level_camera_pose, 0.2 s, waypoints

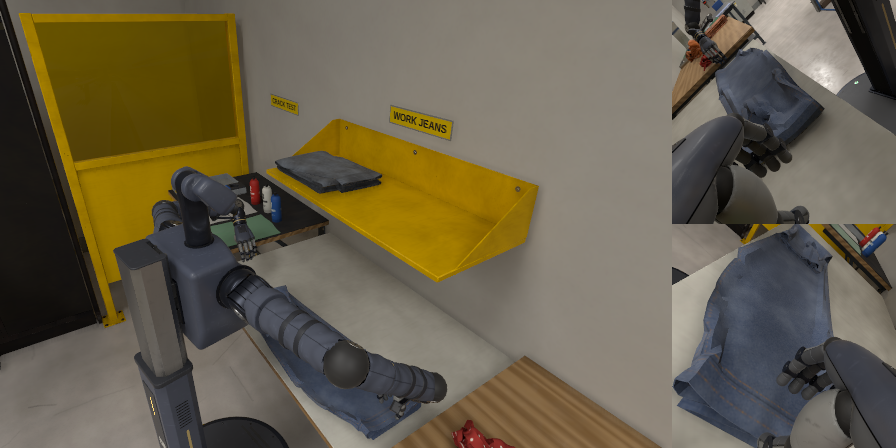R 165 1024 853, -6 99 8, -57 -10 82, 48, tips 15 15 124, 21 78 125, 4 79 125, -13 79 122, -28 81 109. L -394 959 1572, 6 99 -13, -41 14 90, 44, tips 15 -18 124, 21 -76 125, 4 -76 125, -13 -77 121, -28 -79 109. Base. Camera 1832, 0 45 89, 100 -1 0
R541756463494599508443490582048t500500500i500500500m500500500r500500500l500500500 L401740643506599487459514590044t500500500i500500500m500500500r500500500l500500500 B500500500

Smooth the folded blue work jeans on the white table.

R541756463494599508443490581048t500501500i500499500m500499500r500499500l500499500 L402740643506599487458514590044m500499500
